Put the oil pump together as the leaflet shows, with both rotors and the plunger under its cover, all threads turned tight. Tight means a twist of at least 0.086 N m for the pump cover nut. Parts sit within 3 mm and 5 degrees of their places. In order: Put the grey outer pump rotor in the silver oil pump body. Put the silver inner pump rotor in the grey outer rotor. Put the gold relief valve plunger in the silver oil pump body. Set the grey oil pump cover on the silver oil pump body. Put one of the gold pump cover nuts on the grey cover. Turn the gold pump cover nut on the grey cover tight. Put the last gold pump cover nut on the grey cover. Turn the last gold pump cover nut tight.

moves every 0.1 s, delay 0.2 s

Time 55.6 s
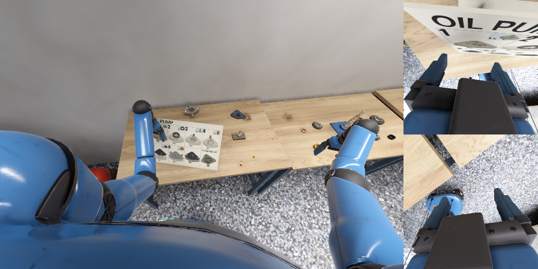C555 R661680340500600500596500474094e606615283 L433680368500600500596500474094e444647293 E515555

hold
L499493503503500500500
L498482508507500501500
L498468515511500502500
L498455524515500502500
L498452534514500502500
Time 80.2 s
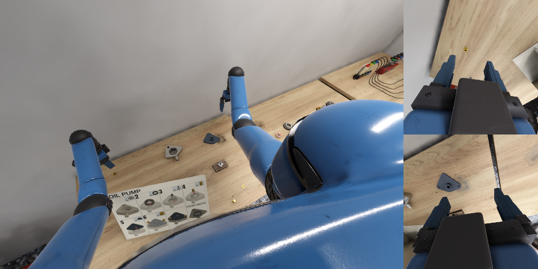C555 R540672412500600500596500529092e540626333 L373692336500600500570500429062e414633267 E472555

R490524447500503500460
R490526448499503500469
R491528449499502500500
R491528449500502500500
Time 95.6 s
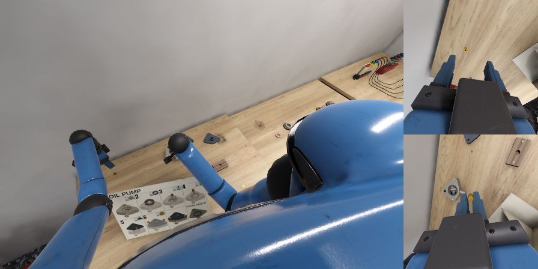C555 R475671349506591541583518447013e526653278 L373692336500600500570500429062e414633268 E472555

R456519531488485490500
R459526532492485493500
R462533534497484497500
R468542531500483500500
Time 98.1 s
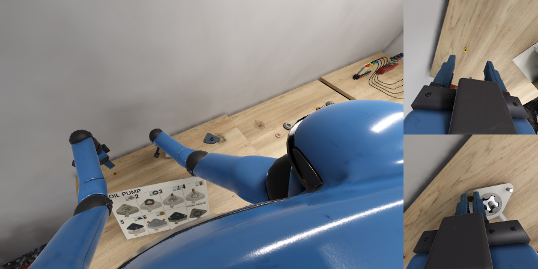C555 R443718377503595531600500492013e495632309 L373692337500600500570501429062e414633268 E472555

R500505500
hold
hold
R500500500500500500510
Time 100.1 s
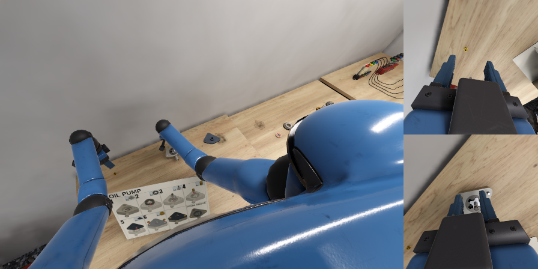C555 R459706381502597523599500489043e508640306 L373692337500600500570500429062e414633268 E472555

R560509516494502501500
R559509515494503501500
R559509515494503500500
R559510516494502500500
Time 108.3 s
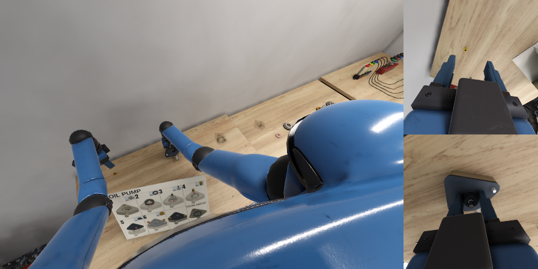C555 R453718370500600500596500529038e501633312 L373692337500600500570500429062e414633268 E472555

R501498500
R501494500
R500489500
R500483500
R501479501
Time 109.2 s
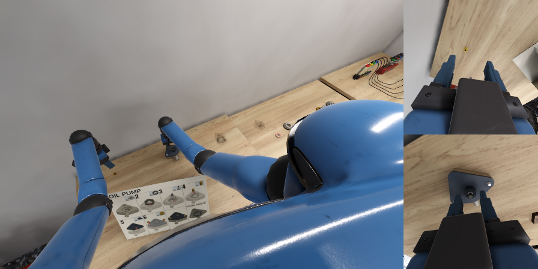C555 R453706372500600500596500528038e504635311 L373692337500600500570500429062e414633268 E472555

R505476514499502500500
R504484511499502500500
R503492506
hold
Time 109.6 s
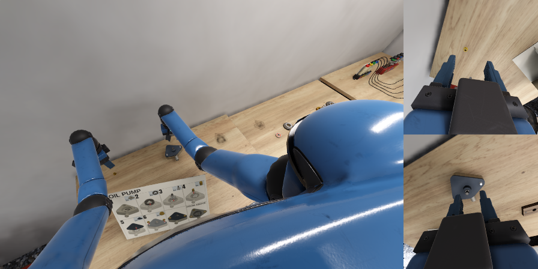C555 R455693378499600500597501524038e504633315 L373692337500600500570500429062e414633268 E472555

hold
hold
B499503497
B497510488
B494521476
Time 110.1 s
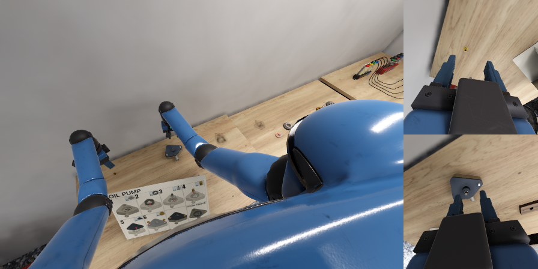C555 R456692379499600500597501523038e504632315 L373692337500600500570500429062e414633268 E472555

B491531464
R498498497501500499500 B488539456
B487543451
B488544450
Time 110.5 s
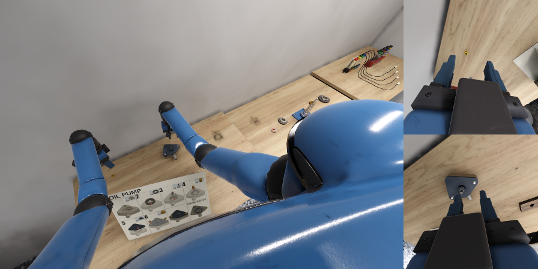C555 R456693378499600499597501523038e503632312 L372692336499600500570500429062e412633266 E472555

B489542452
B490537457
B492529465
R501501502 B495519477
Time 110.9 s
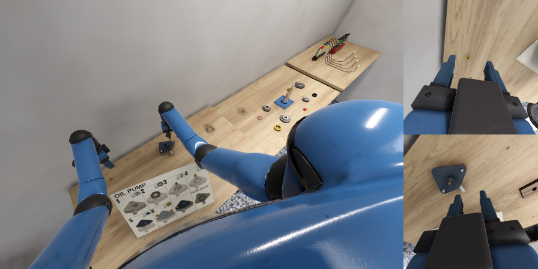C555 R456692379500600500597500523038e504633315 L373692337500600501570501429062e414633269 E472555

B498508489
hold
hold
hold
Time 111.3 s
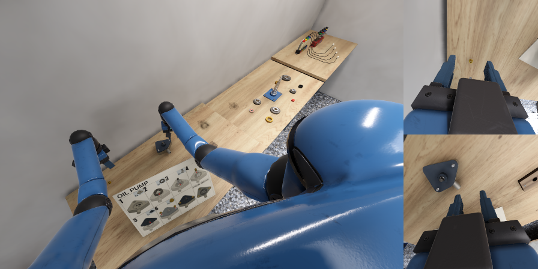C555 R456692379500600500597500523038e505633316 L373692337500600500570500429062e415633269 E472555

hold
hold
hold
hold
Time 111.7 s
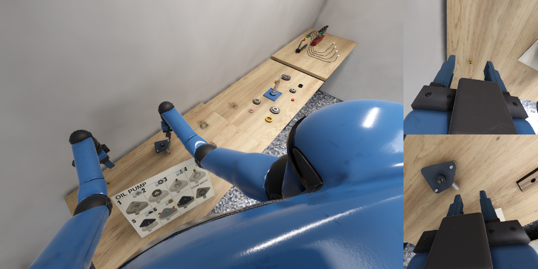C555 R456692379500600500597500523038e503632314 L373692336500600500570500429062e414633267 E472555

hold
hold
L496507492500489500484
L489517483500477500468
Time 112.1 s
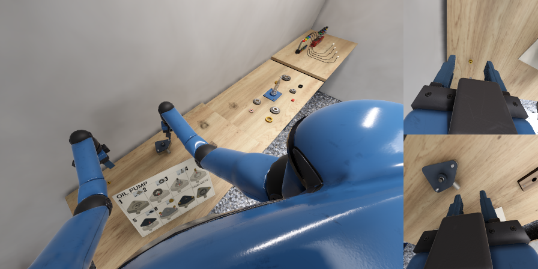C555 R456692379500600500597500523038e504632315 L373692337500600500570500429062e414633268 E472555

L483531475500471500500
L480542470500468500500
L479546469500466500500
L482544473500467500500
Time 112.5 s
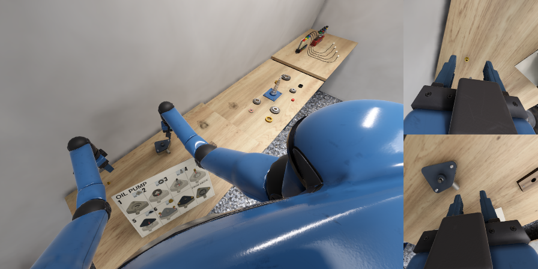C555 R456692379500600500597500523038e504632315 L367702328500600500590500457044e412636262 E472555

L488535482500476500500
L493524490500487501500
L498512496500494501500
L500503498
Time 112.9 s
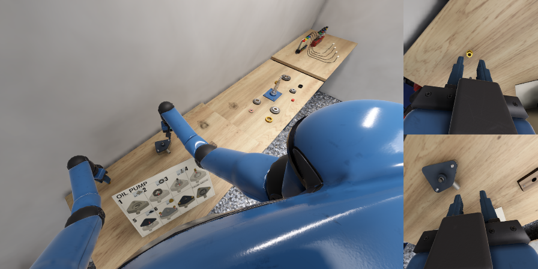C555 R456692379500600500597500523038e504632315 L361720318500600500600500498030e409635260 E472555

hold
hold
L500500500
hold
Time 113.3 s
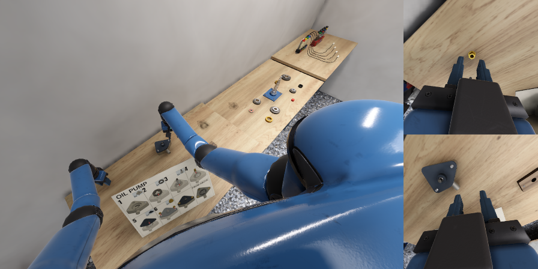C555 R456692379500600500597500523038e504632315 L360722317500600500600500501030e408635260 E472555

L500503501500501500497
L501508502
L501511503500501500500
L501512502500501500496
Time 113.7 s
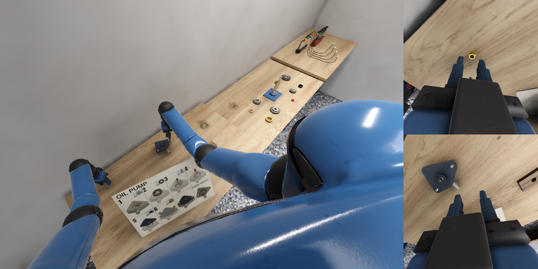C555 R456692379500600500597500523038e504632315 L360723318500600500600500500028e407634261 E472555

L500509501
L500504500
hold
hold
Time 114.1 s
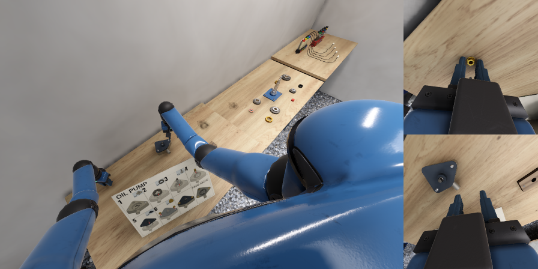C555 R456692379500600500597500523038e504632315 L360728318500600500600500499023e405630265 E472555

L501500500501500500477
hold
hold
hold
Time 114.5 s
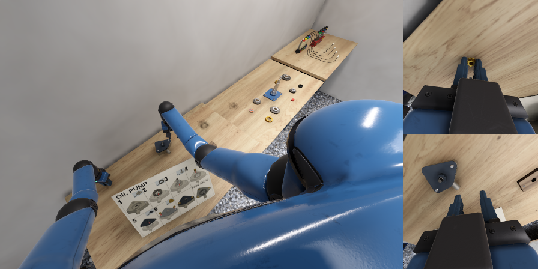C555 R456692379500600500597500523038e504632315 L360728319500600500600500499013e405630264 E472555

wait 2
L500497500
L501494501500499500500
L504486506500492500500
L509477512500484500500
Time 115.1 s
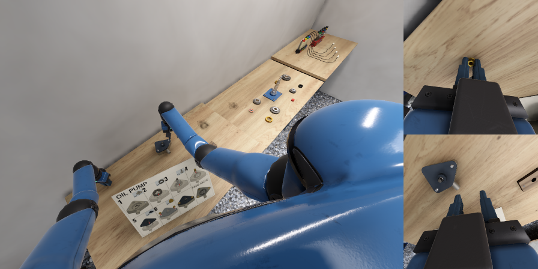C555 R456692379500600500597500523038e504632315 L361727319500600500600500500012e406632263 E472555

L515468520500477500500
L519462526500473500500
L520462527500472499500
L518467525500474499500
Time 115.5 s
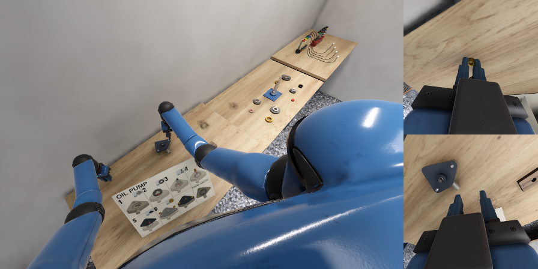C555 R456692379500600500597500523038e504632315 L365716326499600500596500527012e412634264 E472555

L514477520500477500500
L510487515500481500500
L505493508500489499500
hold
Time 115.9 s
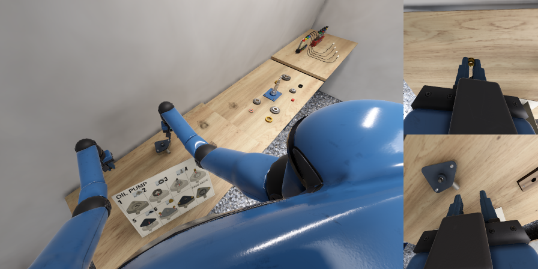C555 R456692379500600500597500523038e504632315 L373703335499600500580500561012e414632268 E472555

hold
hold
hold
L501500500
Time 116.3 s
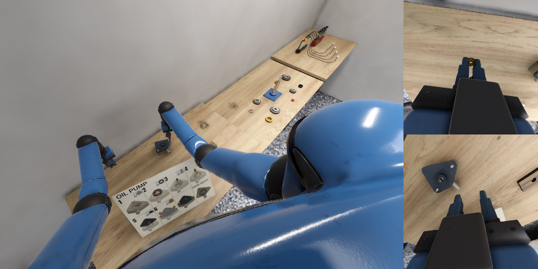C555 R456692379500600500597500523038e504632315 L373702337500600500576500565012e414632269 E472555

B500497500
L500500500 B502487500
B504472500
B506458500
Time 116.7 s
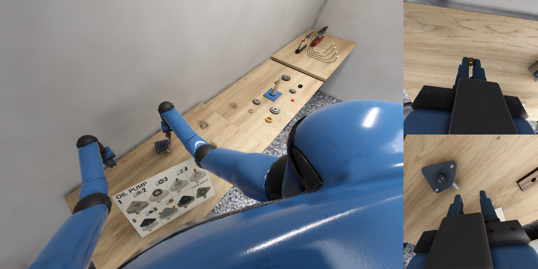C555 R457692379501600500597499523038e505632316 L374703337501600500576499565012e415632270 E472555

B507449500
B507443500
B507441500
B507444500
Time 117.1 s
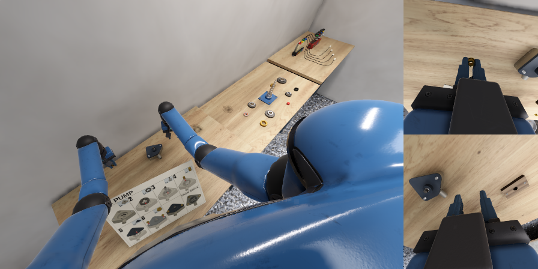C555 R456692379500600500597500523038e504632315 L373702337500600500576500565012e414632269 E472555

L498500497500500500500 B507452500
B505462501
B503474501
B502488500
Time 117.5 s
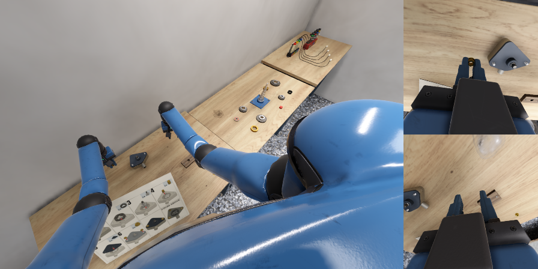C555 R455692378500600500597500523038e503632314 L373702336499600500576501565012e412632268 E472555

L497500498
hold
hold
hold
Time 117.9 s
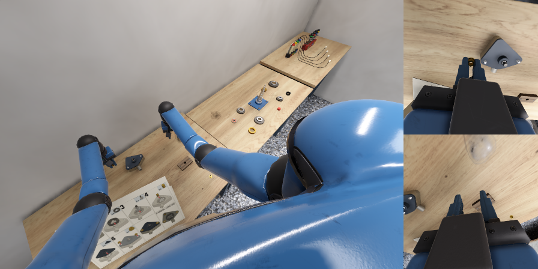C555 R456692379500600500597500523038e504632315 L373702337500600500576500565012e413631269 E472555

hold
hold
hold
hold
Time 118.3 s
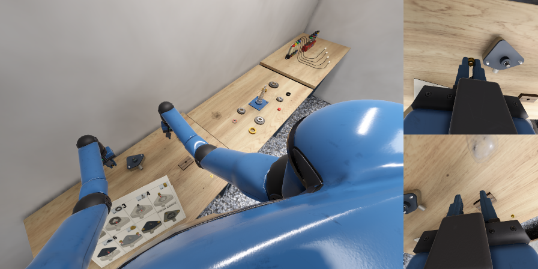C555 R456692379500600500597500523038e504632315 L373702337500600500576500565012e413631269 E472555

hold
L507503501500502500500
L517506504500504500500
L526510507500505500500
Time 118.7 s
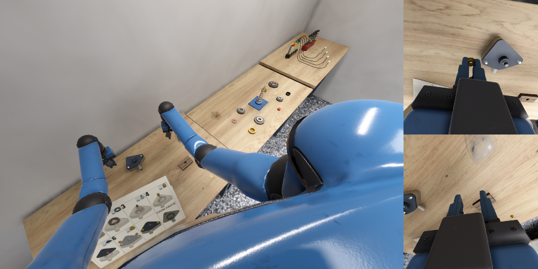C555 R456692379500600500597500523038e504632315 L375703337500600500577500564012e415632269 E472555

L529514508500505500500
L524515506500504500500
L514512504
L506507501501501499500
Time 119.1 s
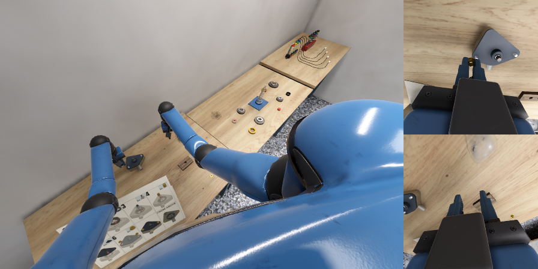C555 R456692379500600500597500523038e504632315 L385709340500600499581501559012e419633270 E472555

hold
hold
hold
hold
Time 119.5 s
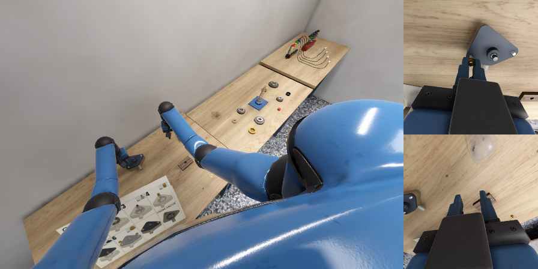C555 R456692379500600500597500523038e504632315 L387711341501600500581499558012e420633270 E472555

hold
L501500501
hold
hold
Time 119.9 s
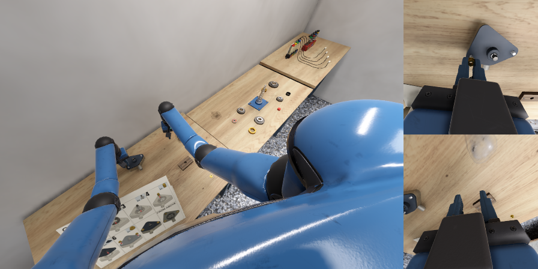C555 R456692379500600500597500523038e504632315 L387711341501600500581499558012e420633270 E472555

hold
L501500499
L503500497
L503501496499500501500
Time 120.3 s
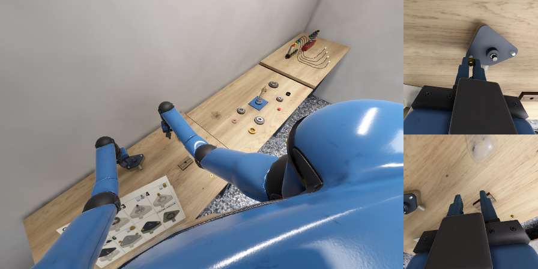C555 R456692379500600500597500523038e504632315 L387711341501600500581499558012e420633270 E472555

L502503498
L501504499500500500500
L500504500
L499504500
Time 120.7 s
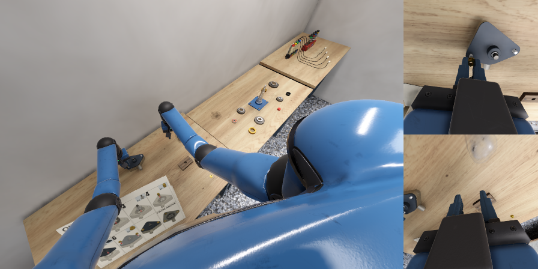C555 R456692379500600500597500523038e504632315 L388712340500600500581500558012e421634269 E472555

L500504500
L500504499
L500504500
L500504500
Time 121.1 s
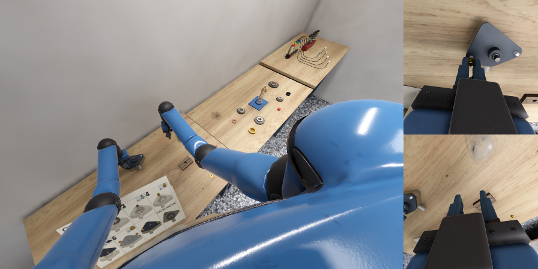C555 R456692379500600500597500523038e504632315 L388714340500600500581500558012e420634270 E472555

L501505500
L500504500
L500504500
L500503500
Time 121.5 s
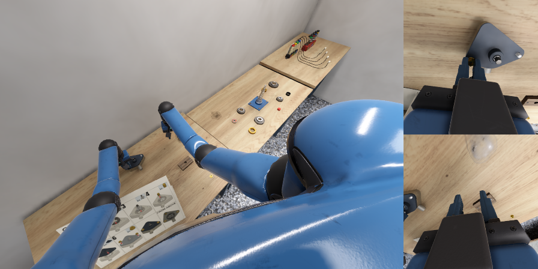C555 R456692379500600500597500523038e504632315 L388716340500600500581500558012e420633271 E472555

hold
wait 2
L500502500500500500510
hold
hold
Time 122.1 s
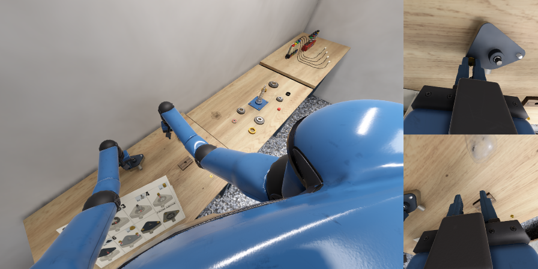C555 R456692379500600500597500523038e504632315 L388717340500600500581500558012e420632271 E472555

hold
L499499501
L498498502
L498498503500500500478
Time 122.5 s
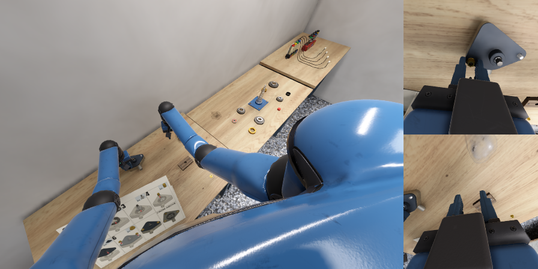C555 R456692379500600500597500523038e504632315 L388717340500600500581500558022e420632271 E472555

hold
hold
hold
hold
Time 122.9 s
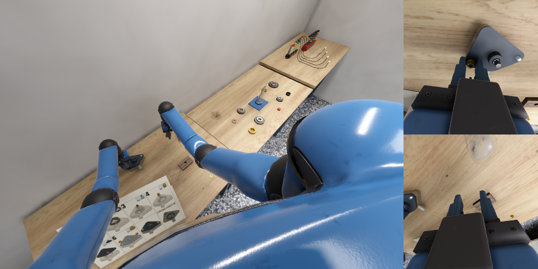C555 R456692379500600500597500523038e504632315 L387717341500600500581500558022e419631273 E472555

hold
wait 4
L499500500
L499500499
hold
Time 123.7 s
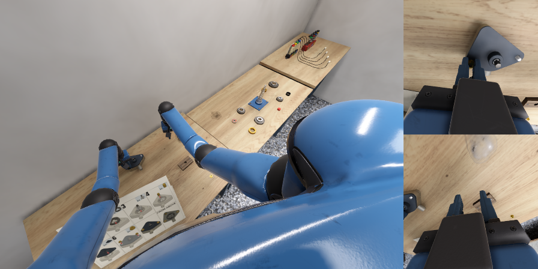C555 R456692379500600500597500523038e504632315 L388717341500600500581500558012e419631273 E472555

hold
hold
L499500500500523500500
L499500500500547500500
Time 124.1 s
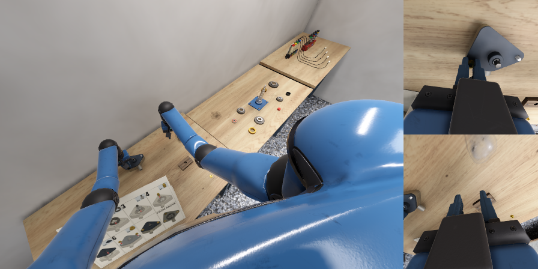C555 R456692379500600500597500523038e504632315 L387717341500600500581500558012e419631272 E472555

L499500500500555500500
L499500499500555500500
L499500499500555500500
L499500499500556500500
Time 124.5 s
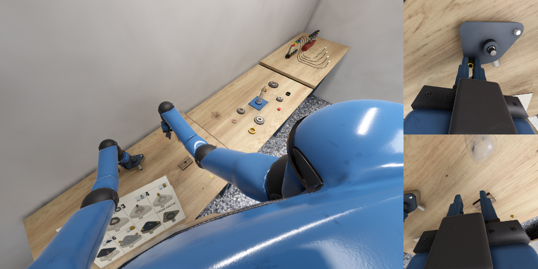C555 R456692379500600500597500523038e504632315 L387717341500600500599500486012e419631273 E472555

L499500499500556500500
L499500500500556500500
L499500500500556500500
L499500500500555500500
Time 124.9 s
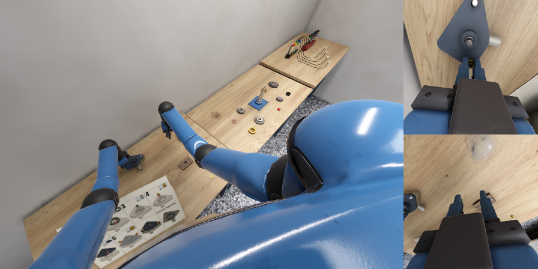C555 R456692379500600500597500523038e504632315 L387717341500600500555500417012e419631273 E472555

L499500500500555500500
L499500500500556500500
L499500500500556500500
L499499500500552500500
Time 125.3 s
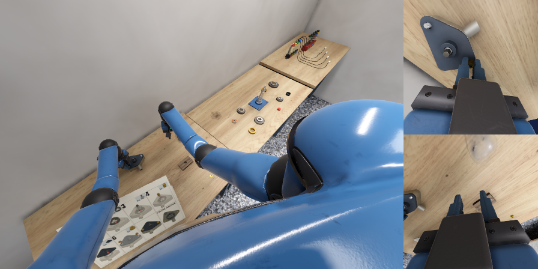C555 R456692379500600500597500523038e504632315 L387717341500600499475500403012e419631273 E472555

L499499500500532500500
L499499500500511500500
hold
hold
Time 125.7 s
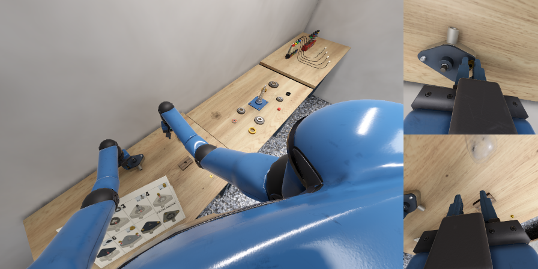C555 R456692379500600500597500523038e504632315 L388717340500600499432500427012e419631272 E472555

L499499500501500500510
L499499500501500500508
L499499500500500500500
hold
